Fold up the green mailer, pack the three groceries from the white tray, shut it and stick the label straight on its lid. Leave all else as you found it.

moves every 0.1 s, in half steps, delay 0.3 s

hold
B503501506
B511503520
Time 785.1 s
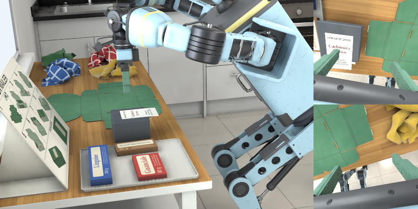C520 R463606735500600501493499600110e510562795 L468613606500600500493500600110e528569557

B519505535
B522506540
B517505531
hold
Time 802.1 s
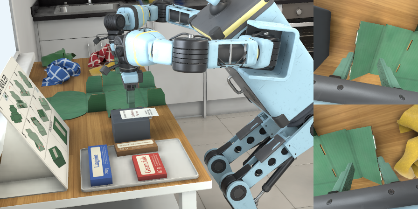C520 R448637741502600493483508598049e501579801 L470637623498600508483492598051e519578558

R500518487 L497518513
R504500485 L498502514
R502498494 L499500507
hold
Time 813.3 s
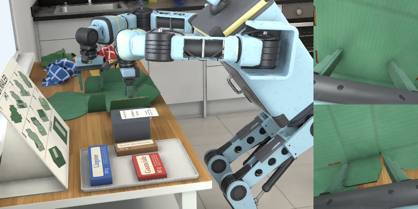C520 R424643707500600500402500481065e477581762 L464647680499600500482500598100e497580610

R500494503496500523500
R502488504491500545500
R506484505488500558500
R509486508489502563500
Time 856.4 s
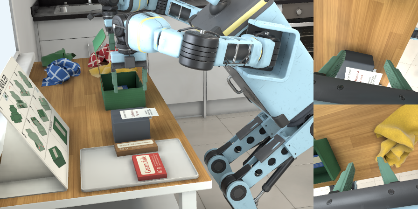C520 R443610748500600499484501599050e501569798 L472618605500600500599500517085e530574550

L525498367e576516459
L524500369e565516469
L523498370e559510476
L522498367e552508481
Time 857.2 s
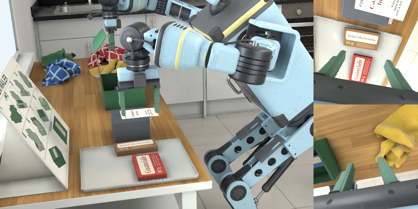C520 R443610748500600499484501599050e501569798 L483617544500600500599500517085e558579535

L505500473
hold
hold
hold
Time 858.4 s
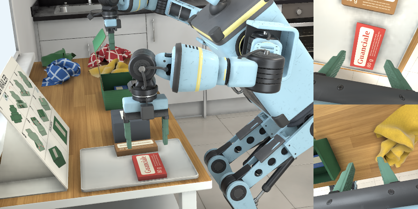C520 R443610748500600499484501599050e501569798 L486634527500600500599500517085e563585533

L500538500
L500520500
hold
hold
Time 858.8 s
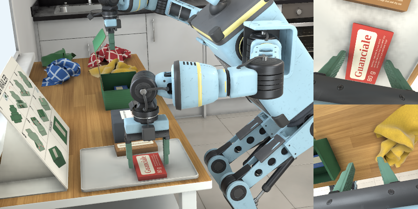C520 R443610748500600499484501599050e501569798 L486645527500600500599500517085e563588533

L500498500502500501460
L500498500500500500460
L500500500500500500460
L499500502500500500490
L500500500500500500490
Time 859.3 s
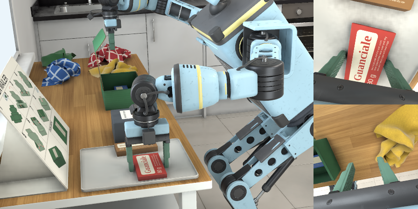C520 R443610748500600499484501599050e501569798 L486646527500600500599500517075e564588533

L500500500499500502490
hold
hold
hold
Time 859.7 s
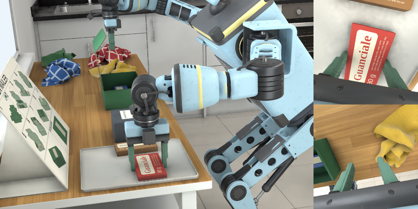C520 R443610748500600499484501599050e501569798 L486646527500600500599500517074e564588533

hold
L500448500e500482500
L500398503e497468500
L496378520500500500500
L494396542
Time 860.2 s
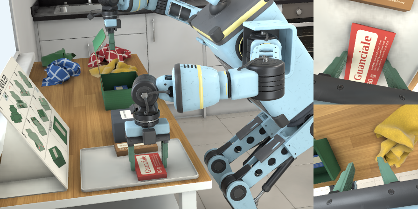C520 R443610748500600500484500599050e501569798 L486643527500600500599500517074e564587533

L485434577
L481474607
Re498500499 L478496623e463488510
L477498624e454488514
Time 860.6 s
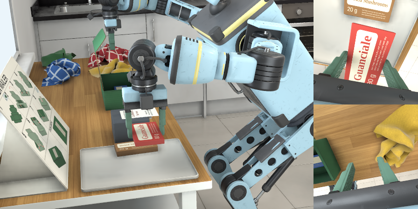C520 R443610748500600500484500599050e501569798 L484621539499600500599501517074e561581534

L477498624e448488519
L477502624e440486525
L477500624
L478500623
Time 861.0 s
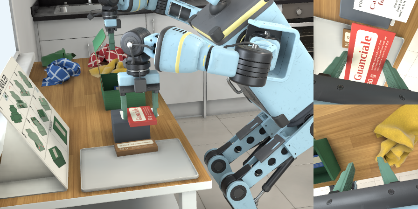C520 R443610748500600500484500599050e501569798 L479621563499600500599501517074e552579537

L478500623
L478500623e426484550
L478498623e423482558
L478498623500500500500e425484565
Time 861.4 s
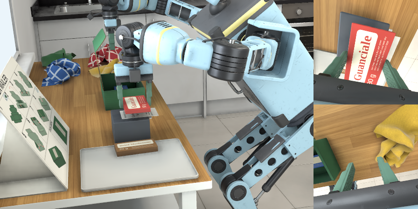C520 R443610748500600500484500599050e501569798 L475621589499600500599501517074e537577544

L477500624e423488573
L475500623e429490579
L477500621e434488585
L478500623e440488590
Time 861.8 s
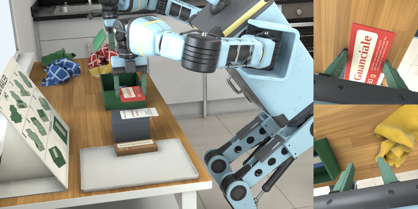C520 R443610748500600500484500599050e501569798 L469621619500600499599500517074e520573558

L478500623e443490599
L478502623e451494602
L478504623
L482504615
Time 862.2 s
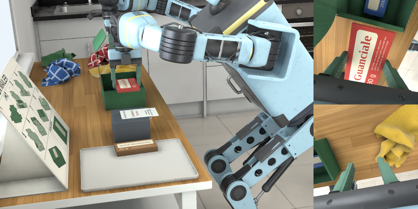C520 R443610748500600500484500599050e501569798 L465621643500600499599500517074e507571577

L489502572
L495500525
L498498499
hold
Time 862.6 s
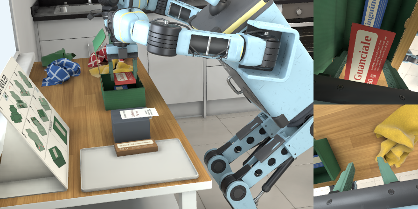C520 R443610748500600499484501599050e501569798 L461622665500600499599500517074e500571598

hold
hold
L493500539
L486502579e489498582
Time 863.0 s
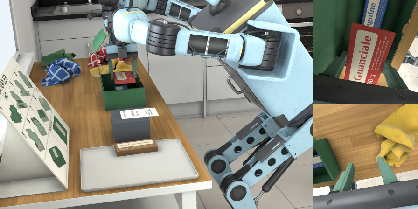C520 R443610748500600499484501599050e501569798 L461622665499600500599501517074e500571597

L485518592e488506595
L488538576500500500500e493516577
L492568540
L496584515
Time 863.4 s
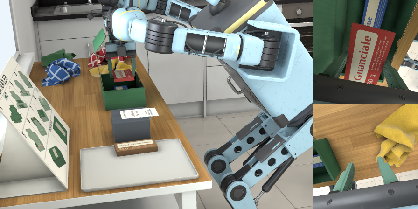C520 R443610749500600499484501599050e501569798 L459624680500600499599500517074e498572611

L497572500
L498548499500500500513
L501524498
hold
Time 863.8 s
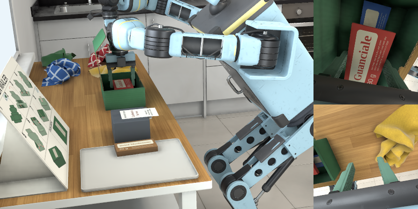C520 R443610748500600500484500599050e501569798 L458639683500600500599500517077e496580616

hold
hold
hold
L500448500
L501400496500500500482e507444498
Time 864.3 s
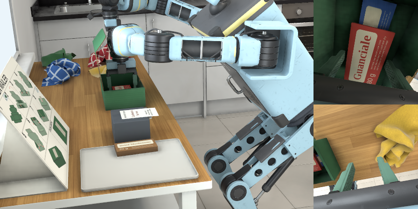C520 R443610748500600499484501599050e501569798 L458641683500600500599500517087e496582616

L506392471e509436474
L510416441
L515452408
L519480388
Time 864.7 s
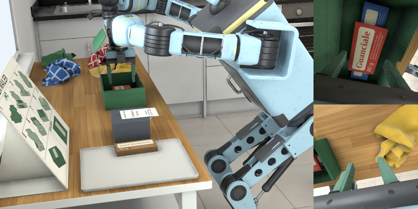C520 R443610748500600499484501599050e501569798 L459625681500600500599500517069e497573614

L521496382e528496383
L521498379e534498388
L521498379500490500500e540504393
L519498378500478500500e548500399
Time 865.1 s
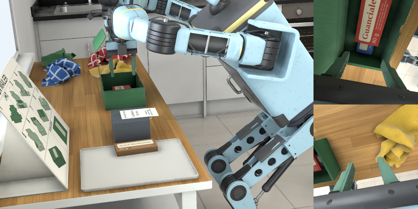C520 R443610748500600499484501599050e501569798 L462619659500600500599500517069e501570592

L519500378498458499500
L516496378500440497500
L517498381501432498500
L516498378500432500500e565504426
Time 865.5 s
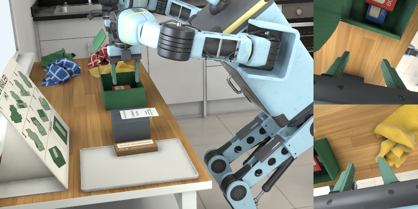C520 R443610748500600499484501599050e501569798 L467618629500600500592500539069e512570570

L516498378498432499500e569498433
L515496379498432499500
L517498381500432500500
L516496378500432500500
